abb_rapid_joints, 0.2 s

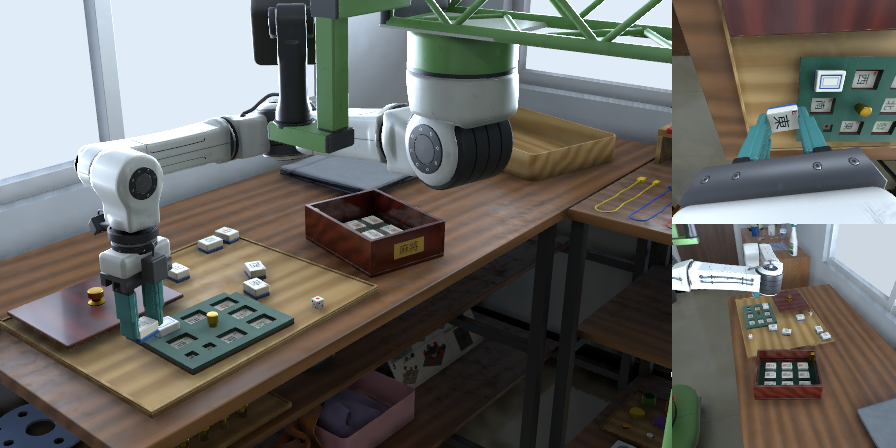R joints 14 81 -90 102 -99 92 79, 681 279 77, 1 1 -100, 15 -99 -1, 39. Torso joints 313. Base. Camera -253 926 675, 61 -70 -38, -76 -65 -1
MoveAbsJ [14.1,81.0,-89.9,102.1,-99.1,91.5,79.2], vmax, fine, tool0;
g_MoveTo 39.0;
Set_torso [312.6];
Set_base [0.0,0.0,0.0];

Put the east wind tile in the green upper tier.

MoveAbsJ [22.5,81.6,-90.1,112.6,-97.9,93.1,86.2], vmax, fine, tool0;
g_MoveTo 28.0;
